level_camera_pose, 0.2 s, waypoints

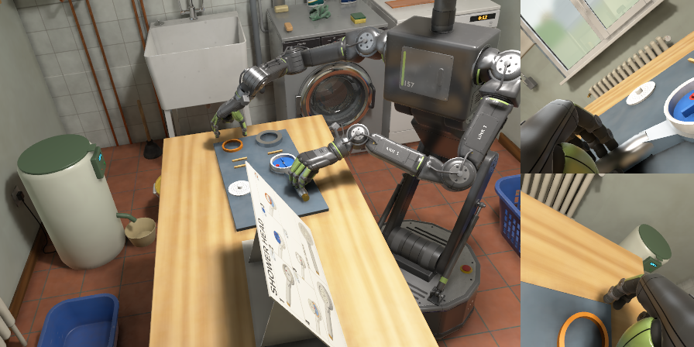R -187 837 1412, 0 100 -1, -99 0 15, 82, tips 15 -2 124, 23 95 126, 6 95 125, -10 40 66, -22 40 59. L 31 869 1144, -47 87 -14, 83 49 26, 19, tips 16 -29 124, 22 -62 126, 4 -63 125, -12 -62 122, -27 -58 110. Base. Camera 1766, -6 58 81, 100 10 0
R453709603500600499401500515082t500500500i500500500m500500500r500500500l500500500 L508717536453587486583549526019t500500500i500500500m500500500r500500500l500500500 B500500500

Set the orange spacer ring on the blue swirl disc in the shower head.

L508718536453587486583549526004t503474490i499517493m500510496r500502499l500499500
